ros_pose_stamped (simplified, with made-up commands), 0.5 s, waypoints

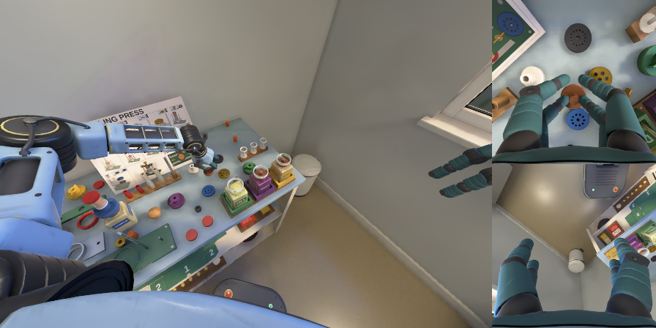R 343 -335 413, 0 0 -100, 0 100 0, 112, tips 19 -66 131, 19 66 131, -19 66 131, -19 -66 131. L 548 275 76, 31 2 -95, 9 -100 0, 10, tips 19 13 131, 19 -13 131, -19 -15 132, -19 14 132. Base. Head 12 50. Camera 129 16 634, 63 13 -77, 21 -98 0
right_pose: {position: {x: 0.3425, y: -0.3347, z: 0.4130}, orientation: {x: 0.000, y: 1.000, z: -0.001, w: 0.001}}
right_gripper: {position: 0.1117}
right_thumb: {thumb_x: 0.0186, thumb_y: -0.0659, thumb_z: 0.1311}
right_index: {index_x: 0.0186, index_y: 0.0657, index_z: 0.1312}
right_middle: {middle_x: -0.0186, middle_y: 0.0657, middle_z: 0.1312}
right_ring: {ring_x: -0.0186, ring_y: -0.0658, ring_z: 0.1312}
left_pose: {position: {x: 0.5477, y: 0.2753, z: 0.0761}, orientation: {x: -0.986, y: -0.044, z: -0.159, w: 0.005}}
left_gripper: {position: 0.0104}
left_thumb: {thumb_x: 0.0186, thumb_y: 0.0134, thumb_z: 0.1310}
left_index: {index_x: 0.0186, index_y: -0.0132, index_z: 0.1309}
left_middle: {middle_x: -0.0186, middle_y: -0.0149, middle_z: 0.1317}
left_ring: {ring_x: -0.0186, ring_y: 0.0144, ring_z: 0.1319}
base: {forward: 0.0000, left: 0.0000, turn_left: 0.000}
head: {pan: 0.211, tilt: 0.871}

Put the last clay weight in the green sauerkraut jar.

right_pose: {position: {x: 0.3426, y: -0.3354, z: 0.4129}, orientation: {x: 0.000, y: 1.000, z: 0.000, w: 0.000}}
right_thumb: {thumb_x: 0.0186, thumb_y: -0.0658, thumb_z: 0.1312}
right_ring: {ring_x: -0.0186, ring_y: -0.0657, ring_z: 0.1312}
left_pose: {position: {x: 0.5274, y: 0.1886, z: 0.1603}, orientation: {x: -0.987, y: -0.044, z: -0.157, w: 0.005}}
left_gripper: {position: 0.0105}
left_thumb: {thumb_x: 0.0186, thumb_y: 0.0136, thumb_z: 0.1311}
left_index: {index_x: 0.0186, index_y: -0.0137, index_z: 0.1311}
left_middle: {middle_x: -0.0186, middle_y: -0.0109, middle_z: 0.1297}
left_ring: {ring_x: -0.0186, ring_y: 0.0104, ring_z: 0.1299}
head: {pan: 0.213, tilt: 0.872}
